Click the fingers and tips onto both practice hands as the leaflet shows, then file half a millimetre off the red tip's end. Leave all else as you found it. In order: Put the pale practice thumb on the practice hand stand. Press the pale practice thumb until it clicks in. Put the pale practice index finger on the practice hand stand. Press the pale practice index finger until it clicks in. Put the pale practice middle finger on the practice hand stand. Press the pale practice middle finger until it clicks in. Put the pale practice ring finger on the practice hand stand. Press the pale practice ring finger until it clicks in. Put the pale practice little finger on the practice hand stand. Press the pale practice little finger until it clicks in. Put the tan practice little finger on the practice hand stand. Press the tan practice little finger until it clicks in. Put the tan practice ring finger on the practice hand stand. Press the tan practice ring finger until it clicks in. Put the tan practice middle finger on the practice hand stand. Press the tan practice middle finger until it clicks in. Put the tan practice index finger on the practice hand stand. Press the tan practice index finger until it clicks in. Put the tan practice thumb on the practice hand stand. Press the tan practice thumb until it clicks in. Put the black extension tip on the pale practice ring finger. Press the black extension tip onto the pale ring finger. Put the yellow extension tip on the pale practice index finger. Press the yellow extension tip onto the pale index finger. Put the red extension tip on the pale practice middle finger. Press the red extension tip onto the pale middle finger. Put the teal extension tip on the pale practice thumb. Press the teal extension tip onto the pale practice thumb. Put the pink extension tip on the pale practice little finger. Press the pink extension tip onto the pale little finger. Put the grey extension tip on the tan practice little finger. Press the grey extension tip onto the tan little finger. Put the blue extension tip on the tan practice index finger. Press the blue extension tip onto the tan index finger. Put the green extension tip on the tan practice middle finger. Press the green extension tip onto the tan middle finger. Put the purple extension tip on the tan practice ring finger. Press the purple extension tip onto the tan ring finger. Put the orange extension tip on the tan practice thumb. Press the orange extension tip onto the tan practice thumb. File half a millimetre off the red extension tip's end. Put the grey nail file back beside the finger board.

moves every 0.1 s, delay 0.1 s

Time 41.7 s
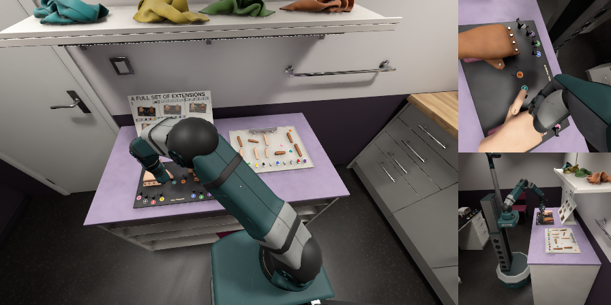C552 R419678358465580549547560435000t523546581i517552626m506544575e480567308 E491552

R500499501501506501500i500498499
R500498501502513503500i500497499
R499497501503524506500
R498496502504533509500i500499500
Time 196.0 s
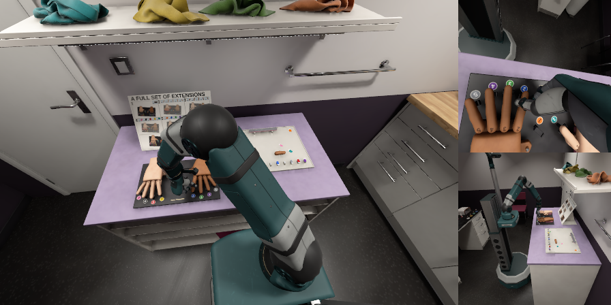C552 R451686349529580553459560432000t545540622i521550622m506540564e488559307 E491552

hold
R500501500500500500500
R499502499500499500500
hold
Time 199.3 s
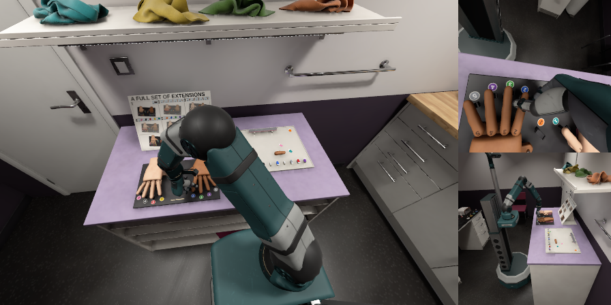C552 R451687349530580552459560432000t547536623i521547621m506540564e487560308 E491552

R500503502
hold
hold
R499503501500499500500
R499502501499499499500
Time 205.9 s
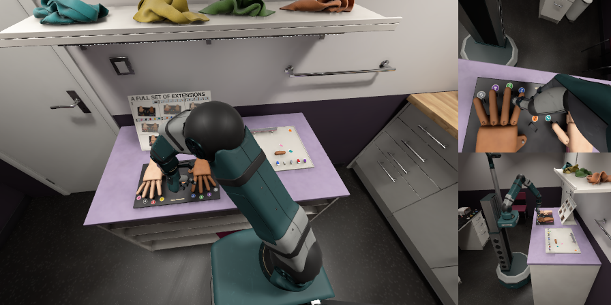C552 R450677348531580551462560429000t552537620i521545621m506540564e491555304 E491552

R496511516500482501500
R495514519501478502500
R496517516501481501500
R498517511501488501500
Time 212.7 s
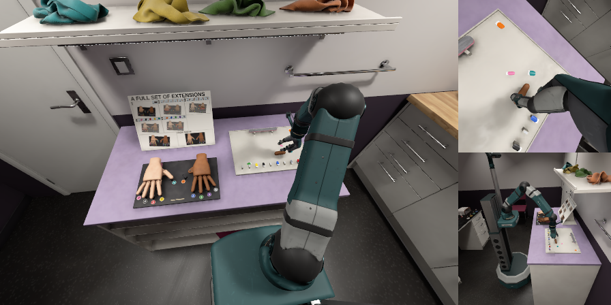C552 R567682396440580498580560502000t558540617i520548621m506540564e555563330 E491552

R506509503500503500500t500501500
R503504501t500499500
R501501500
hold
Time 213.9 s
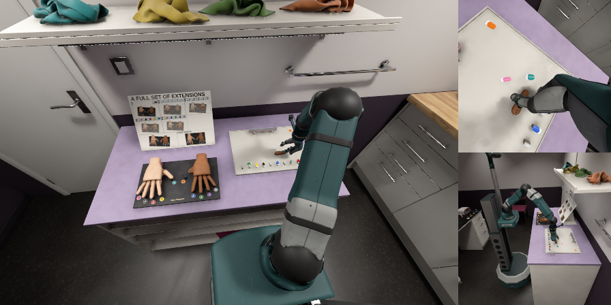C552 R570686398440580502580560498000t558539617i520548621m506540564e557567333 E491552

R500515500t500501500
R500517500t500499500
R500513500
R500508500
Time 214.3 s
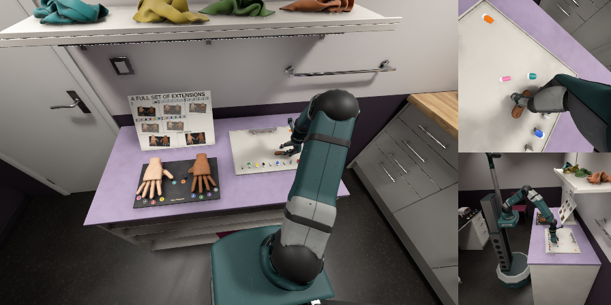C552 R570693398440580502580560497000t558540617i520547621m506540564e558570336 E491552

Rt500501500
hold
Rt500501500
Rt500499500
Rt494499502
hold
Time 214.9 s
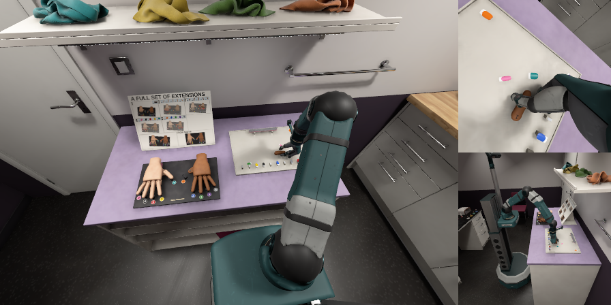C552 R570694398440580502580560497000t558540617i520547621m506540564e558571336 E491552

Rt494500502
Rt494500502
Rt494500502
Rt494500502
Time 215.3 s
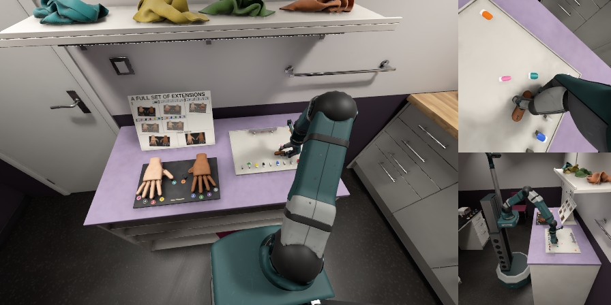C552 R570694398440580502580560497000t551539620i520548621m506540564e558571336 E491552

Rt494501501i500499500
Rt494503501
R500501500t495504500
Rt495507499i500499499
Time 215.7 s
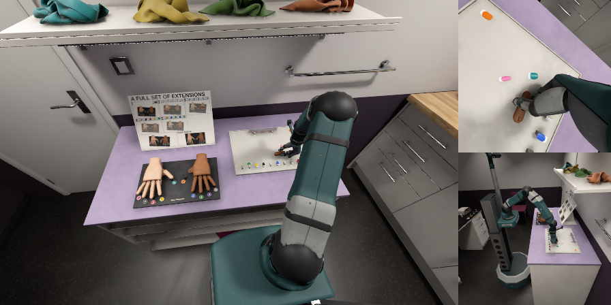C552 R570694398440580502580560497000t550538621i520547622m506540564e558571336 E491552

hold
hold
R500498500
R500495500
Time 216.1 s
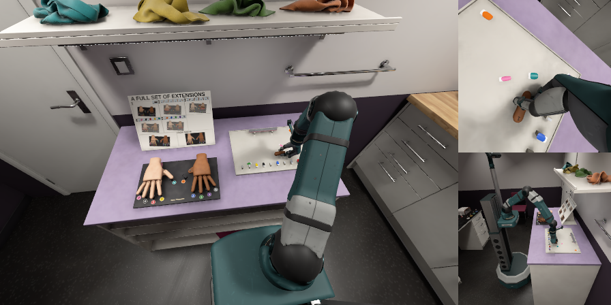C552 R570694398440580502580560498000t550539620i520548621m506540564e558570336 E491552

R500489500
R498483499500499500500
R493475499500496500500
R486468499500491500500
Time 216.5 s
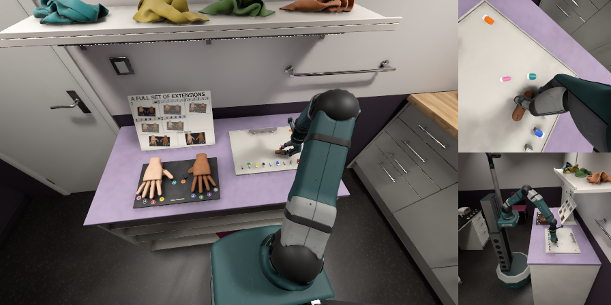C552 R569690397440580502580560498000t550542619i520548621m506540564e557568334 E491552

R475466499500482500500
R465468500500473500500
R456479502499463500500
R449490502499456500500
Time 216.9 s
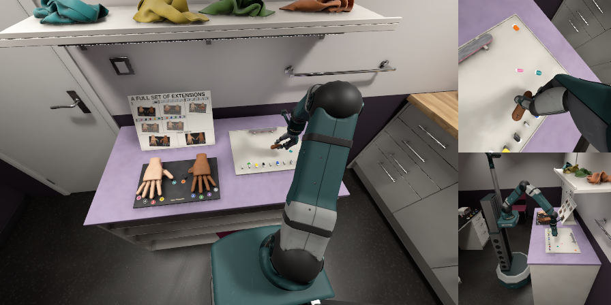C552 R559676397442580487578560518000t550542619i520548621m506540564e551560329 E491552

R444497503500452500500
R440499502500449500500
R436501500500447500500
R433501498500446500500
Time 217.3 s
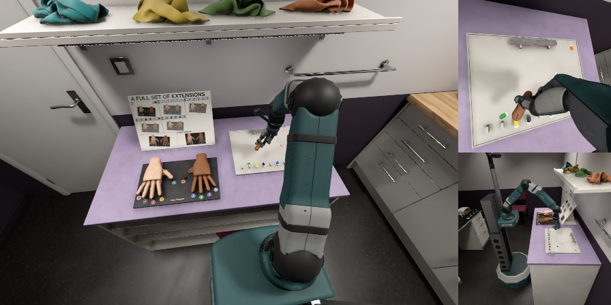C552 R536673396464580452548560564000t550542619i520548621m506540564e539560331 E491552

R431500494500446500500
R429500490500445500500
R428501486500445500500
R428501483500445500500
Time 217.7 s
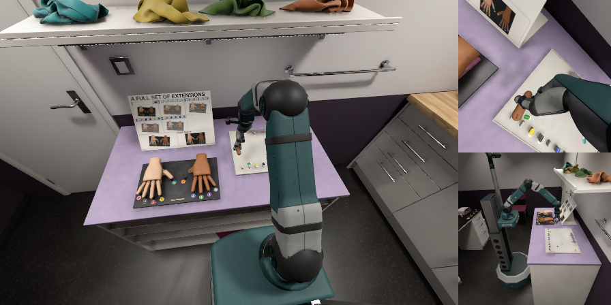C552 R509673393511580441486560579000t550542619i520548621m506540564e524562332 E491552

R429501478500444500500
R431501474500444500500
R434500471500445500500
R437500469500446500500
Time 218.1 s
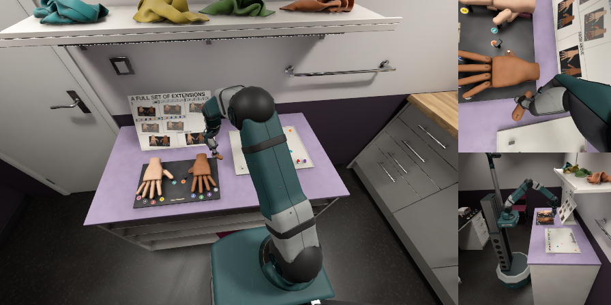C552 R477673384554580474428560535000t550542619i520548621m506540564e503564326 E491552

R441501467500447500500
R445502467500448500500
R451506470500455500500
R457511474500463500500
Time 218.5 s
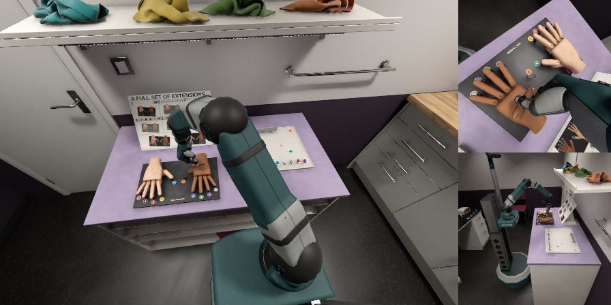C552 R455673373558580515423560480000t550542619i520548621m506540564e493564319 E491552

R467517481500475500500
R477520488500485500500
R487517494500493500500
R495512497500497501500
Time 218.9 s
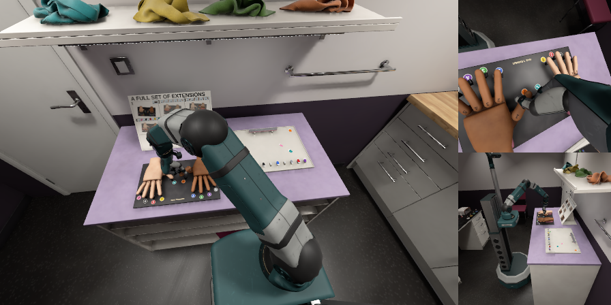C552 R439680366548580537437560451000t550542619i520548621m506540564e484569316 E491552

R499506499
hold
hold
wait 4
R502501502499498499500
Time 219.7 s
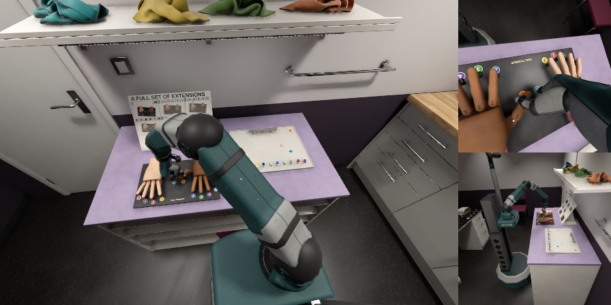C552 R438683365547580538438560450000t550542619i520548621m506540564e482571316 E491552

R504502504499495499500
R505504506499492499500
R505505507498491498500
R504505505498494498500
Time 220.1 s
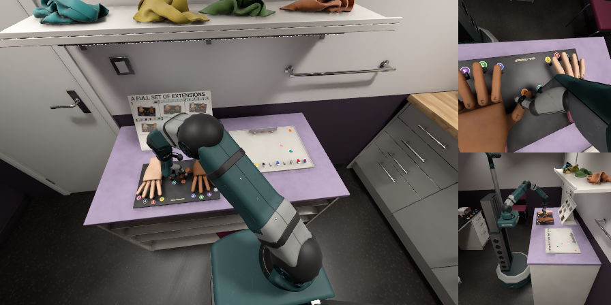C552 R439684367545580541444560444000t550542619i520548621m506540564e482573318 E491552

R502504502499497499500
R500502500
R499501499
R499501499
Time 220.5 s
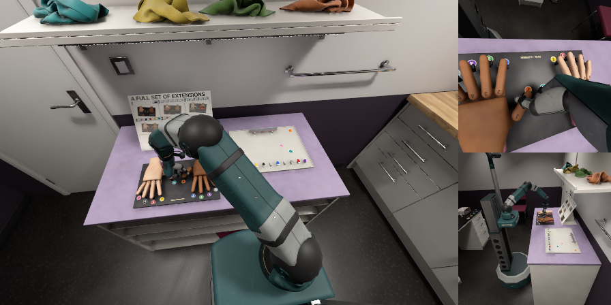C552 R440686368544580541447560440000t550542619i520548621m506540564e482573318 E491552

R500501499500499500500
R501501500
R501501501500500500500
R502501502500501500500
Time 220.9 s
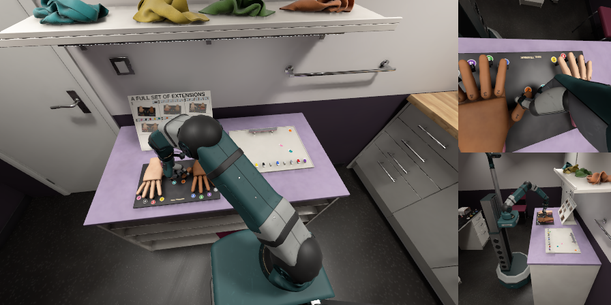C552 R440686368543580542448560440000t550542619i520548621m506540564e482574318 E491552

hold
R500501500
R498501499
R498501499
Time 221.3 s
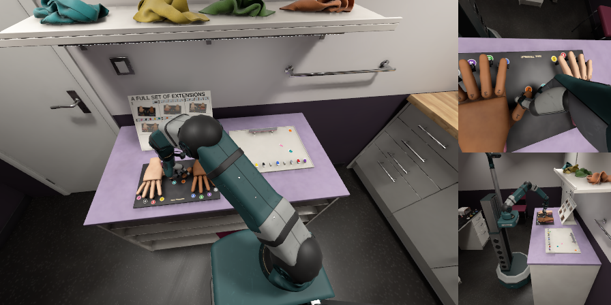C552 R440686368544580541447560440000t550542619i520548621m506540564e482574319 E491552

R499501499
hold
R500502500
R501502501
hold
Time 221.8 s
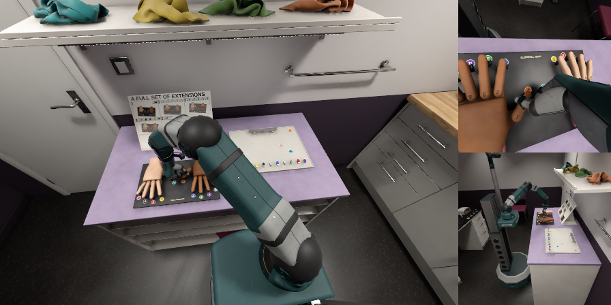C552 R440687368544580541447560440000t550541619i520547621m506540564e481574319 E491552

hold
hold
hold
Rt504493501
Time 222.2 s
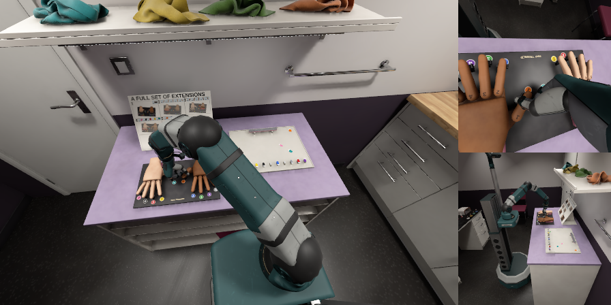C552 R440687368544580541447560440000t550541619i520547621m506540564e482574319 E491552

Rt504491501
Rt504491501
Rt504495500i500501500
Rt504502498
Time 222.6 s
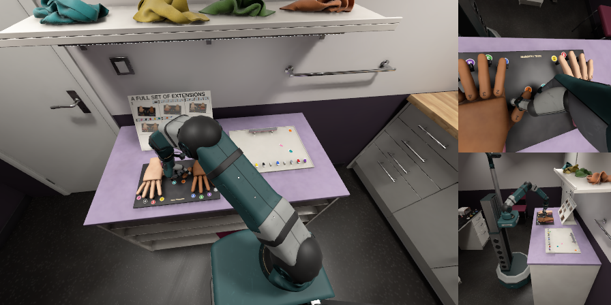C552 R440687368544580541447560440000t554533620i520546621m506540564e482574319 E491552

Rt504505497
Rt504505497
Rt504504498
hold
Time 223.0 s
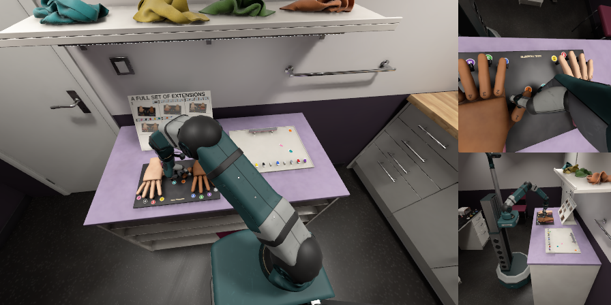C552 R440687368544580541447560440000t560537617i520547621m506540564e482574319 E491552

Rt501501499
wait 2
R500498500
R499494500
R499486500
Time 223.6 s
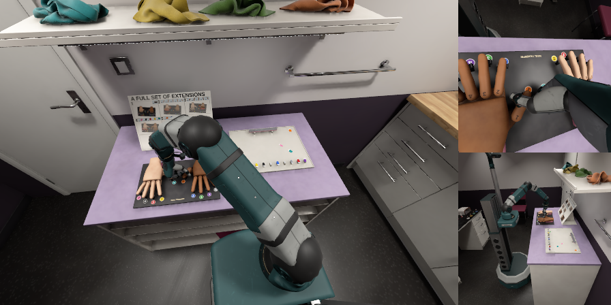C552 R440687368544580541447560440000t561539616i520548621m506540564e482574318 E491552

R499481501t498500501
R500482501t496499502
R500486500t495499503
R500492500
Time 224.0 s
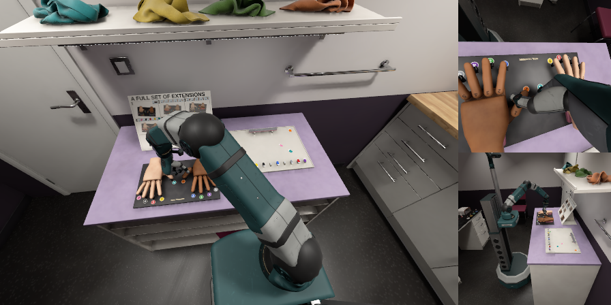C552 R440680368544580542447560440000t560538617i520548621m506540564e483571317 E491552

Rt497500501
Rt498500501
hold
R500501500500499500500
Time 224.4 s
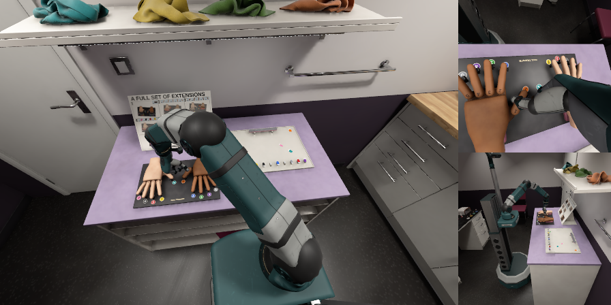C552 R440678368544580542447560440000t555537619i520548621m506540564e484570317 E491552

R500502504501497501500
R499505509501496502500
R498510513501494502500
R498514514502493502500
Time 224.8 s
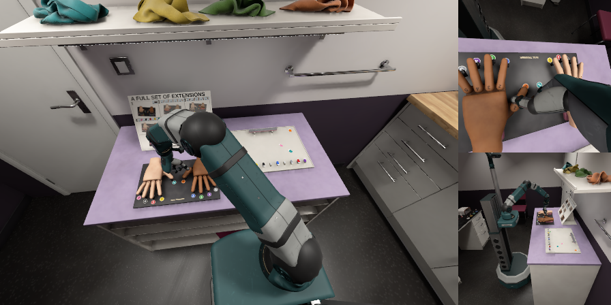C552 R439680372540580545450560438000t555537620i520548621m506540564e483572318 E491552

R499515510501495502500
R500513505501497501500
R500512501
R500512500
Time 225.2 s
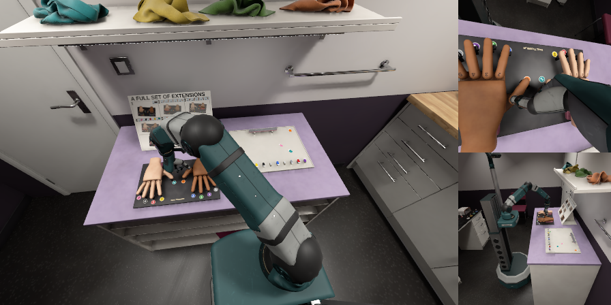C552 R438685375536580548452560436000t557535619i520548621m506540564e482575321 E491552

R502513501t497505499
R503513501t499510497
Rt498516495
R504511501t496521495
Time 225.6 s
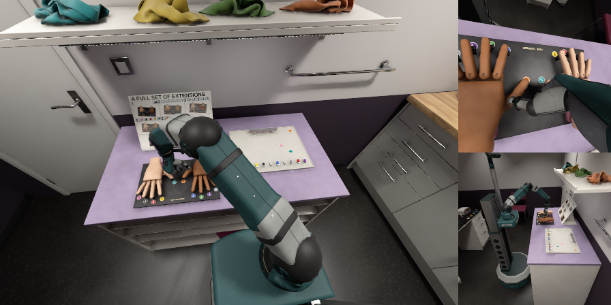C552 R437686375537580547453560436000t559532618i520548621m506540564e481577321 E491552

Rt495526493
Rt493530492
Rt492531490
Rt491532490
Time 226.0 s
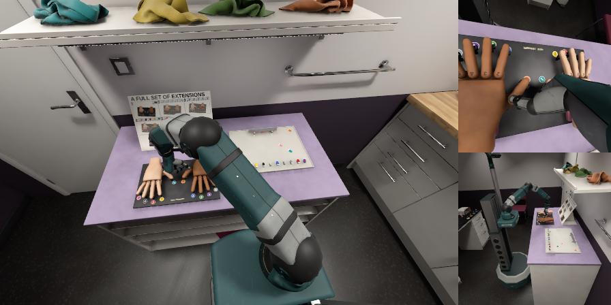C552 R437686375537580547453560435000t559535618i520548621m506540564e481577321 E491552

Rt492531490
hold
R502512499t493527491
R502508499t494524493
R502503499t495521494
R501493499t496517495
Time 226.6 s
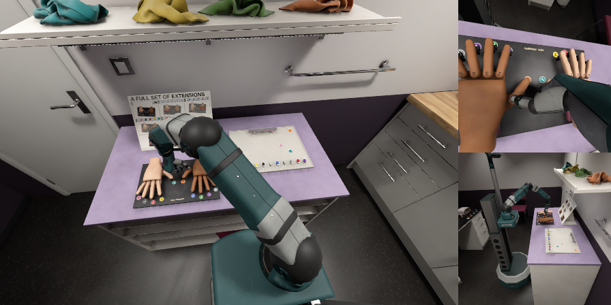C552 R438685375537580547454560435000t557538619i520548621m506540564e481577321 E491552

R500484499t498511496
R499482498t499503497
R500486499t500491503
R500492500t500489504
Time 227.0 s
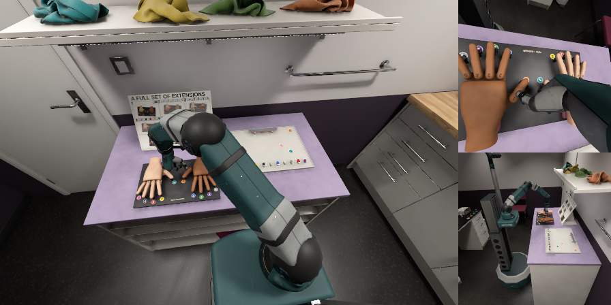C552 R438679375536580548452560436000t554549615i520548621m506540564e484571319 E491552

Rt500491504
R500500500
hold
hold
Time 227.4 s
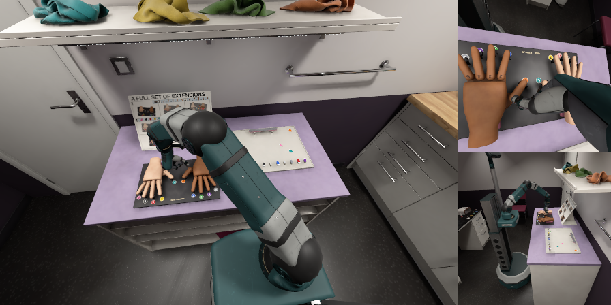C552 R438678374536580548452560436000t554538620i520548621m506540564e484571318 E491552

hold
R500495500
R500489500
R500481500
R501476500
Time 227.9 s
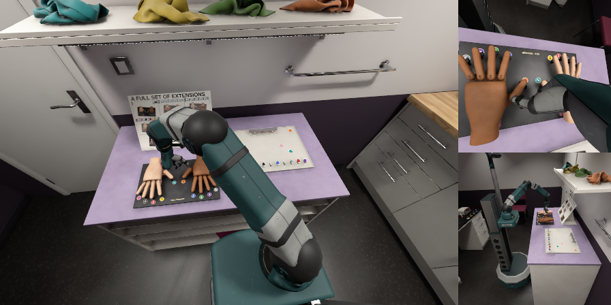C552 R438676374536580548452560436000t554538620i520548621m506540564e485570318 E491552

R501479500
R500486500
R500493500
hold
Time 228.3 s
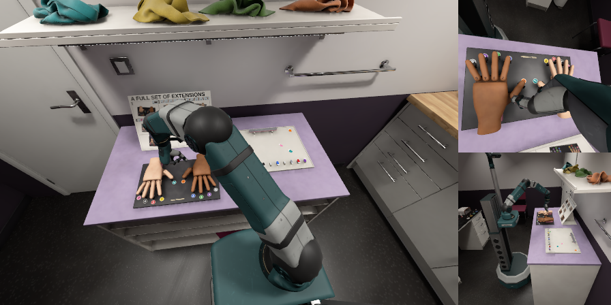C552 R438667375536580548452560436000t554538620i520548621m506540564e487566316 E491552

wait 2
Rt500499500i500500501
Rt498494502i500508504m500500501
R500500500t488479506i499525507m500501504
Rt478468507i497545505m500502507
